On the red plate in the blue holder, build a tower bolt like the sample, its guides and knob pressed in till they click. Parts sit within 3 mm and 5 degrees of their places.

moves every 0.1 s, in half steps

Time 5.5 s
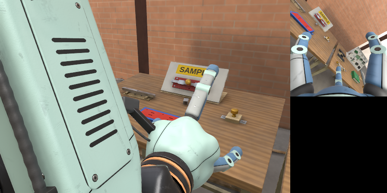C525 R522551329543507590585464462142t500418647i571541647m429541647e463473306

hold
B505501500
B517503500
B533506499
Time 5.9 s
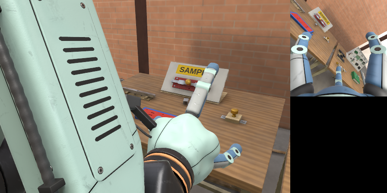C525 R523551332543507590585464462142t500418647i571541647m429541647e464473309

B545508499
B551509499
B551509499
B544507499
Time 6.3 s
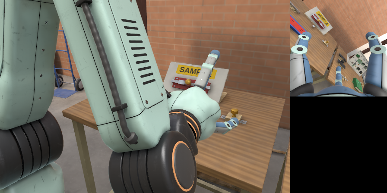C525 R530551355544508590585464461142t500418647i571541647m429541647e471473330

B530505499
B513503500
hold
hold
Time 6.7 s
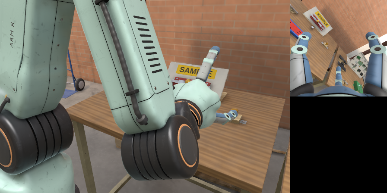C525 R532551359544507590585464461142t500418647i571541647m429541647e473473338

hold
hold
hold
hold
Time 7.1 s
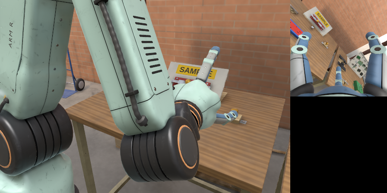C525 R532551359544507590585464461142t500418647i571541647m429541647e473473337

R504504519t500503500i497498500m503498500
R510508544499496502500t500512500i490494500m510494500
R515514573496486510500i490494500m510494500
R517520596494476517500t500510499i491495499m509495499
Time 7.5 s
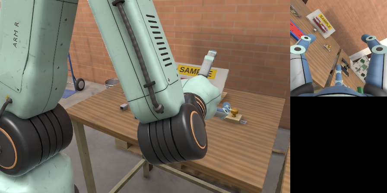C525 R534554372536511592589468469124t500430647i561535647m439535647e474473341

R516522610490464527500t500506500i491495500m509495500
R512524612483452534500t500505500i490495500m510495500
R505524608475446536500t500505500i490494500m510494500
R501522603467444536500t500507500i490494500m510494500
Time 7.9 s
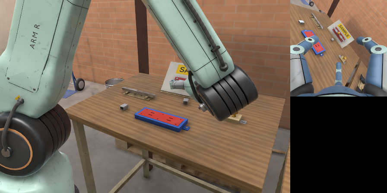C525 R534559396496530595599490507102t500437647i549528647m451528647e479476348

R495522601462444533500t500508500i490494500m510494500
R489524602456446529500t500508500i490494500m510494500
R482526607449448520500t500508500i490494500m510494500
R474528612446450511500t500509500i490494500m510494500
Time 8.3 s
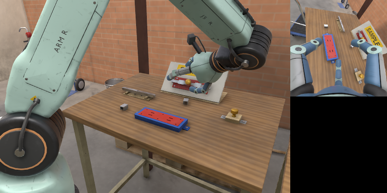C525 R530566418453555569587518545077t500447647i537521647m463521647e488482359

R466530616445452501500t500509500i489494500m511494500
R459530616447454490500t500511500i489494500m511494500
R451530614452458479500t500512500i491495500m509495500
R446532610457464470500t500512500i495497500m505497500
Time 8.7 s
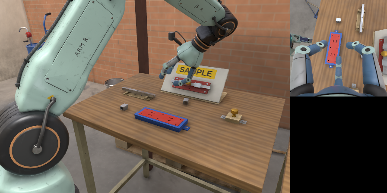C525 R520573442444580523571532562050t500461647i526515647m474515647e490490377

R440532606467468462500t500512500i497498500m503498500
R434532603476470456500t500503499i495497498m505497498
R430534598488474452500t500510497i485491494m515491494
R429534597498478451500t500504499i496498499m504498499
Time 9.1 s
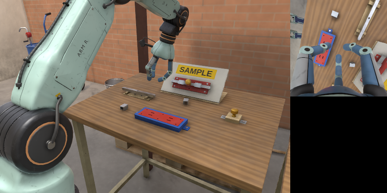C525 R506581464472596500565519573028t500472645i516509644m484509644e480495393

R426534590508482453500t500511497i490495496m510495496
R424536589515484458500t500498501i505503502m495503502
R430536591518488469500t500498502i508504503m492504503
R439536592518490479500
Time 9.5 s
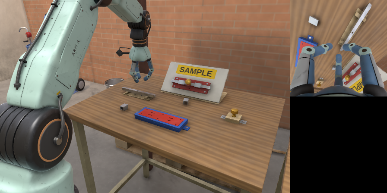C525 R493588482498600507559496580030t500473646i518510645m482511645e468496401

R456534581513494487500
R472526563509498494500
R486518541i501501500m499501500
R496510521
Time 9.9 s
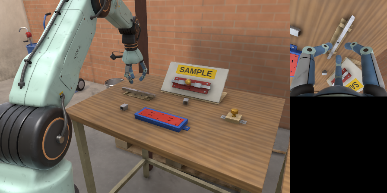C525 R486594497504599513556487582038t500473647i523513647m477513647e464503408

R500504507
hold
hold
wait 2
R507518504494498501500
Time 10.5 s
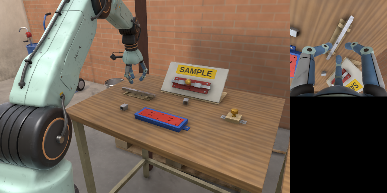C525 R486594498504599514556487582038t500473647i523514647m477514647e464504409

R515540510488498504500
R519558512482498505500
R515564510481498504500
R507556504487498501500
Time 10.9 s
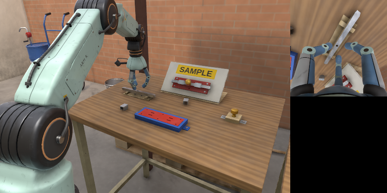C525 R489605499500600502555498583038t500473647i523514647m477514647e467518418

R502538501
R500518500500500500500
hold
hold
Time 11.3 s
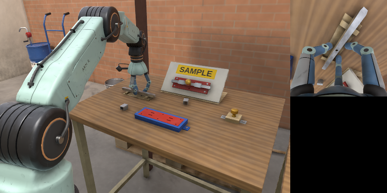C525 R489611499500600500555500584038t500473647i523514647m477514647e468521420

Rt500505500i496497500m504497500
hold
Rt500505500i495497500m505497500
Rt500505500i495498500m505498500
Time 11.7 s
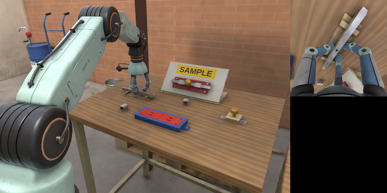C525 R489610499500600500555500584029t500478647i520511647m480511647e468521420

Rt500505500i495498500m505498500
Rt500505500i495497500m505497500
Rt500500499i495497500m505497500
Ri495497500m505497500
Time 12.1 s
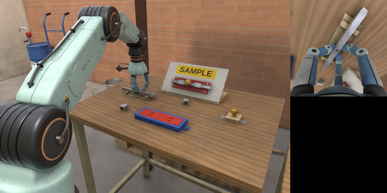C525 R489610499500600500555500584019t500480647i514509647m486508647e468521420

Ri495497499m500500499
Ri494496499
Ri495496499
Rt500500501i495496499m499500500
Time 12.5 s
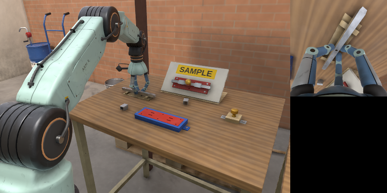C525 R489610500500600500555500584017t500479646i510507647m486509646e468521420

Ri495496499
Ri495496499
Rt500511495i488492492m511493494
Rt500521488i477485481m523487484
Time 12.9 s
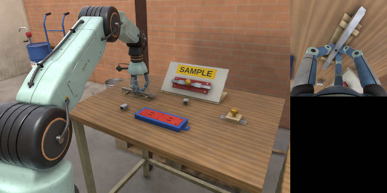C525 R489611499500600500555500584009t500480647i504505646m490506644e468521420

Rt500529483i472481472m529483476
Rt500527484i475481475m525485479
Ri476480476
Rt500526485i474481474
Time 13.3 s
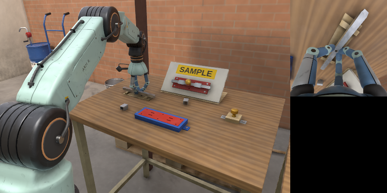C525 R489611499500600500555500584007t500482646i502505645m492505643e468521420

Rm524485480
hold
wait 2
R500496500
hold
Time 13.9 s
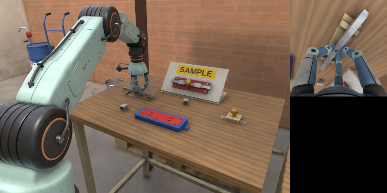C525 R489610500500600500555500584007t500482646i502505645m492505643e468521420

hold
hold
R498480499
R500460496
R504450486504500498500
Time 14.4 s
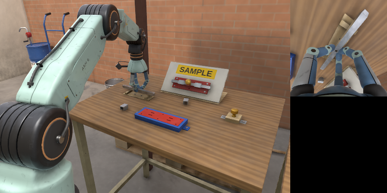C525 R489608499500600500555500584007t500482646i502505645m492505643e467519419

R509450475508500495500
R515462462514500490500
R517478454520500487500
R516488449524502485500
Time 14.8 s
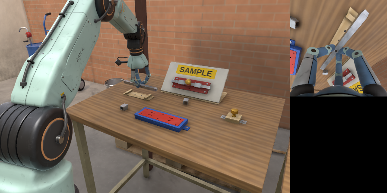C525 R492599492507599511554487583007t500482646i502505645m492505643e466503408

R518494445526502481500
R518496442523500482500
R520498439520500484500
R523498434513502491500
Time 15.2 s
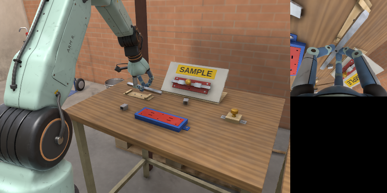C525 R497598480520594529552465578007t500482646i502505644m492505643e464489394

R527498427
R534498413496500502500
R540498400488500507500
R542498401473502516500
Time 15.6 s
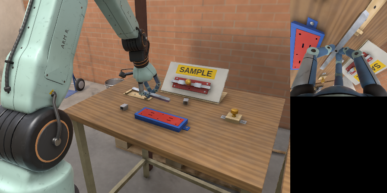C525 R504598461519594528552467578007t500482646i502505644m492505643e465482384

R539498409461502527500
R531500425463500529500
R527504439471500519500
R521514449482500510500
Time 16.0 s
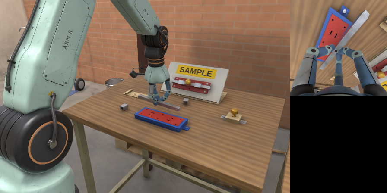C525 R510599445503600506556494583007t500482646i502505644m492505643e471484383

R516522460492500505500
R508520479
R503512495
R500506500
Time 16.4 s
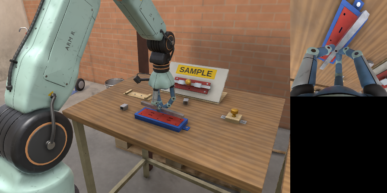C525 R513603438500600500556500583007t500482646i502506644m492505643e473485383

hold
hold
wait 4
R498500499
hold
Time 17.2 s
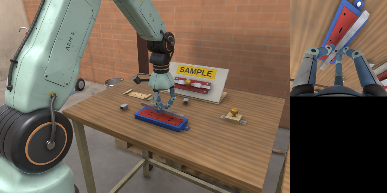C525 R513604438500600500556500583007t500482646i502506644m492505643e474485384

hold
hold
R497508501496492502500
R496520500495482504500
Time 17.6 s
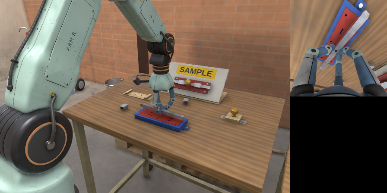C525 R513605438499600498552502585007t500482646i502506644m492505643e474486384

R496524500496486502500
R497518501
R498512499
R500508500t500520490i480485482m519488486
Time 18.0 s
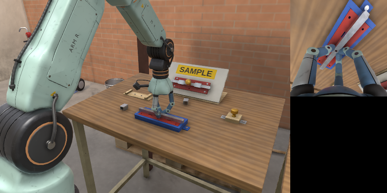C525 R512609437499600497549503587007t500482646i502506644m492505643e475488387

R500504500t500507497i492494495m507496496
Rt500499500i501500500m499500500
Rt500497500i503501500m498501500
Rt500496500i504502500m497502500
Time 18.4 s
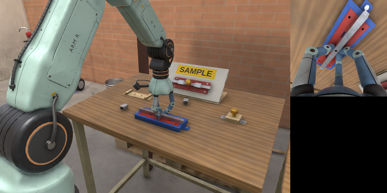C525 R512609438499600497549503587011t500479646i504507645m490507643e475488387

hold
Rt500497500i502501500
Ri502500500
Rt500497501i502500500
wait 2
R500498500t500489501i518507501m492504502
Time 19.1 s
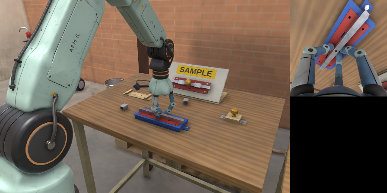C525 R512609437499600497549503587016t500477646i507508645m488508643e475488387

R500492500t500487501i519507501m490505502
R500476500t500491500i514505501m490505502
R502460501503498499500t500503500m494503502
R507450507509492489500t500507500i501500501
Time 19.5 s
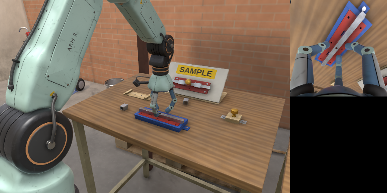C525 R512606438499600498549503587042t500465646i523514646m479513645e474486385

R513446513518484479500m498501501
R520460520526470467500
R529476528530458457500
R536488537520450458500
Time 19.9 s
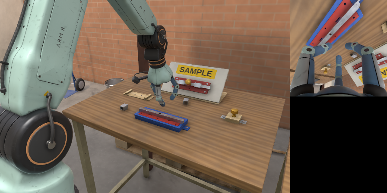C525 R518596443520596518526477594040t500472646i524514647m476514647e467479376

R538494541506448464500
R539500544498448473500
R538502541493450481500
R537502538491452487500
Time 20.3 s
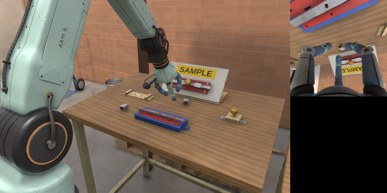C525 R526595452530591529483475595040t500472646i524514647m476514647e469481379

R535502534493454493500
R536502533496456495500
R533504533499456497500
R532506532501458498500
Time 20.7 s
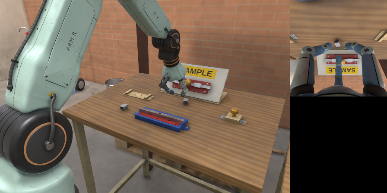C525 R533595460522591535451480585040t500472646i524514647m476514647e476486384

R532508532504460498500
R533510533507468497500
R535510531508476498500
R524508522
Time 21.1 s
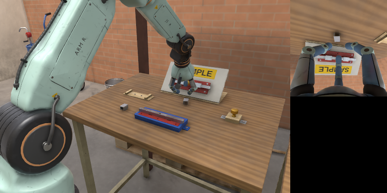C525 R540597467514590542432478570040t500472646i524514647m476514647e483492388

R513504513503496499500
hold
R502500501500500500500
R500500500
hold
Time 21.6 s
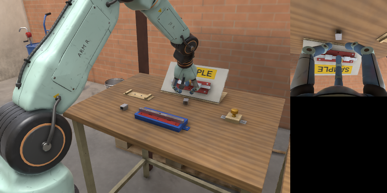C525 R542598469513589543431477568040t500472646i524514647m476514647e485494389

hold
R501514506m501500500
R504532509t500503499i496497498m505497498
R504546509500498500500t500503500i498498500m502499500
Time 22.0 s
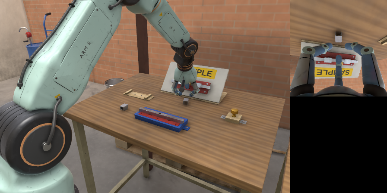C525 R542601470513589543431477568038t500473646i523514646m477513646e486496390

R503552507t500503499i497498499m503498499
R501542503t500501501i500500501m499500501
R500526500t500502499i497498499m503498499
R498514499t500503501i497499501m503498501
